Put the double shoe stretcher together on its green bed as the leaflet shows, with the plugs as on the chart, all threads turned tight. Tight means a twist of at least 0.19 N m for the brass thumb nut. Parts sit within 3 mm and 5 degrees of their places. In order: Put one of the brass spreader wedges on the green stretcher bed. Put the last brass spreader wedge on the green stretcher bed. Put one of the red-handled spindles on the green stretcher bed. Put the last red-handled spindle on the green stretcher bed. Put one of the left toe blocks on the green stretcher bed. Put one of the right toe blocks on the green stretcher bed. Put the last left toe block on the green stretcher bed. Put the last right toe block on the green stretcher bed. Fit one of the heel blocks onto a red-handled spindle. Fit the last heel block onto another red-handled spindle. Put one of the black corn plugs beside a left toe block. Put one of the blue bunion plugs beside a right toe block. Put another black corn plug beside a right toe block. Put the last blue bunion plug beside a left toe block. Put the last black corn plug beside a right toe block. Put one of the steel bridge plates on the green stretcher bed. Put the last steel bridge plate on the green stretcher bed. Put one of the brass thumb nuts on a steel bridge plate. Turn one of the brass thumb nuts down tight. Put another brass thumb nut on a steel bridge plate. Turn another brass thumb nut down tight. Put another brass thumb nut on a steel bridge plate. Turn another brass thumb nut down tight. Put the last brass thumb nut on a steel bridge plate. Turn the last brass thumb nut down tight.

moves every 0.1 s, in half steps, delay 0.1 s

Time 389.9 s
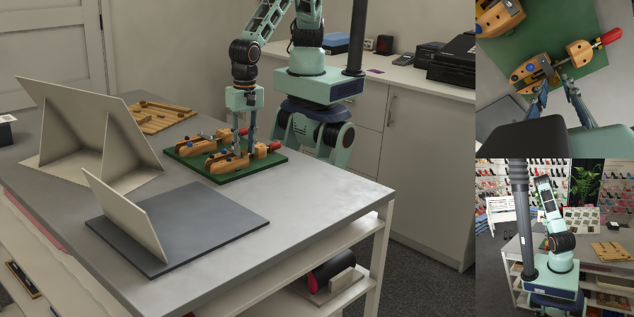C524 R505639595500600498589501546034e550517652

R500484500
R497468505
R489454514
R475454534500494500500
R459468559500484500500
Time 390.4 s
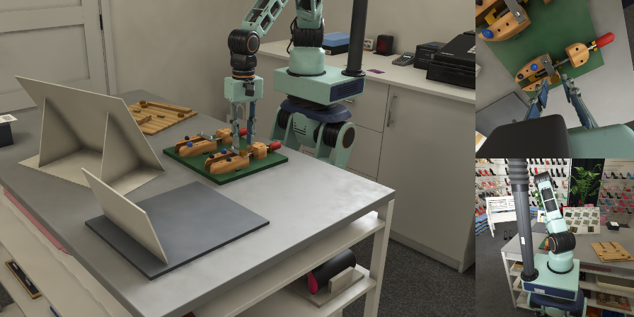C524 R503631597499600497589502546034e551513655

R448486581501476498500
R438496591501474498500
R434500598502474501504
R435502601502474501500
R436502599500476500500
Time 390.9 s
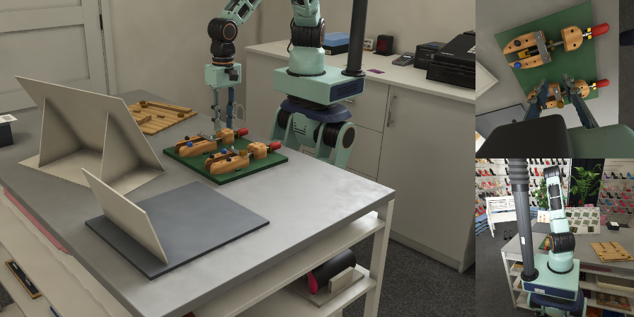C524 R487628621500600498576502565038e543506666

R435504596500476500500
R434504598502474501500
R433502600502474501500
R433502600502474501500
R434502598502474501500
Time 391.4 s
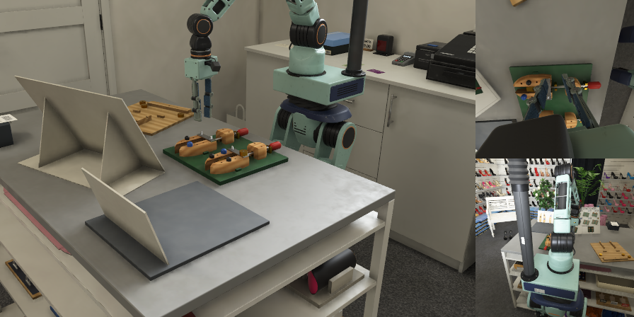C524 R469629648500600498559502581038e531503677

R435502596500476500500
R434502598500476500500
R435504596502476501500
R435504593501476503500
R433502595501474503500
